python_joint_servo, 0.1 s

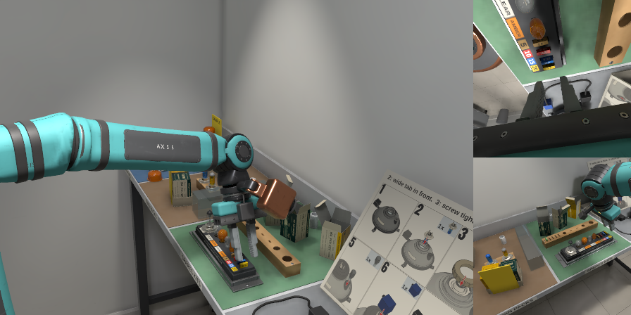R joints -26 -8 114 -24 82 110, 532 131 75, 8 -41 -91, 98 19 0, 26. Camera 287 -698 636, 24 90 -36, 97 -25 2
arm.servo_j([-0.455, -0.138, 1.984, -0.416, 1.425, 1.919])
arm.gripper.move(0.026)

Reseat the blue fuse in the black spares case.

arm.servo_j([-0.455, -0.136, 1.991, -0.334, 1.390, 1.908])
